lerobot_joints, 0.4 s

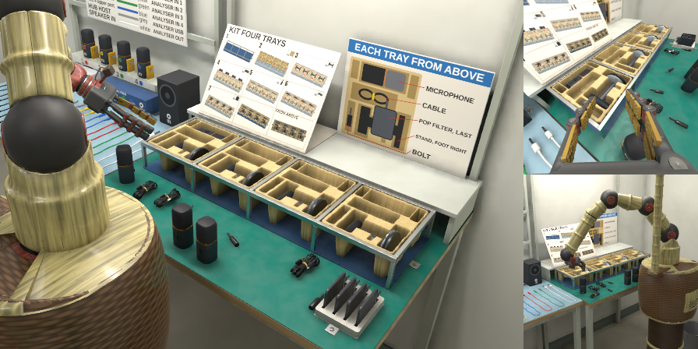R joints -56 40 29 78 -55 70 -32, 520 344 158, 49 -65 -57, -80 -60 -1, 62. Torso joints 285. Base. Camera -349 -710 825, 69 50 -52, 61 -79 4
{"j1.pos": -56.1, "j2.pos": 39.9, "j3.pos": 28.8, "j4.pos": 78.5, "j5.pos": -55.3, "j6.pos": 70.1, "j7.pos": -32.0, "grip.pos": 47, "t1.pos": 285.0, "forward.pos": 0.0, "left.pos": 0.0, "turn_left.pos": 0.0}

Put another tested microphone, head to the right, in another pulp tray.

{"j1.pos": -71.9, "j2.pos": 47.8, "j3.pos": 33.6, "j4.pos": 78.3, "j5.pos": -68.7, "j6.pos": 88.7, "j7.pos": -18.4, "grip.pos": 47, "t1.pos": 284.9, "forward.pos": 0.1, "left.pos": -0.1, "turn_left.pos": 0.0}
